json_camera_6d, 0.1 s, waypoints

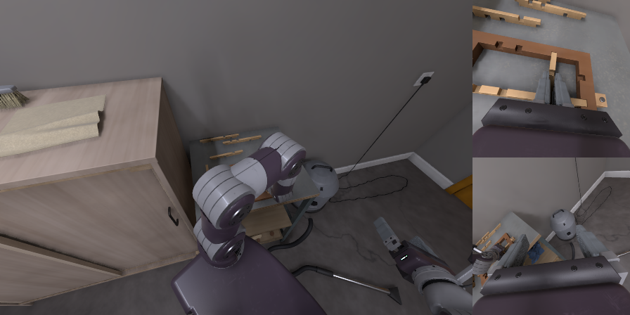R 444 207 471, 28 -35 89, 87 48 -9, 94. L 123 78 841, -19 -22 96, 97 -18 15, 11. Base. Head 47 49. Camera 1508, 0 -65 -76
{"right": {"position": [0.444, 0.207, 0.471], "rotation": [0.394, -0.806, -0.442, 0.874, 0.477, -0.089], "gripper": 0.094}, "left": {"position": [0.123, 0.078, 0.841], "rotation": [-0.140, -0.958, -0.252, 0.971, -0.182, 0.155], "gripper": 0.011}, "base": [0.000, 0.000, 0.000], "head": [0.821, 0.858]}

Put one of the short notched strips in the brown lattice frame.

{"right": {"position": [0.445, 0.206, 0.472], "rotation": [0.390, -0.809, -0.440, 0.878, 0.470, -0.088], "gripper": 0.094}, "left": {"position": [0.122, 0.080, 0.843], "rotation": [-0.139, -0.957, -0.257, 0.971, -0.182, 0.153], "gripper": 0.028}, "base": [0.000, 0.000, -0.001], "head": [0.818, 0.859]}
